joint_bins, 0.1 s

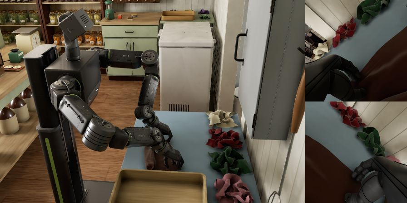R joints 83 50 -115 105 37 -42 71, 528 -194 772, -1 0 -100, 97 23 -1, 33, tips 12 16 104, 20 62 105, 5 62 105, -8 34 56, -18 33 50. L joints 92 5 -128 102 49 -73 132, 469 -6 772, 0 0 -100, -96 -28 0, 22, tips 12 -22 104, 20 -57 105, 6 -57 105, -8 -34 55, -18 -33 50. Torso joints 676. Base. Camera 596 -1253 1675, -13 87 -47, 99 13 -3

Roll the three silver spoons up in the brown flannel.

128 128 128 128 128 128 128 108 128 128 128 128 129 128 129 128 128 128 128 128 128 128 128 128 128 128 128 128 128 128 73 128 128 128 128 128 128 128 128 128 128 128 128 128 128 128 128 128 128 128
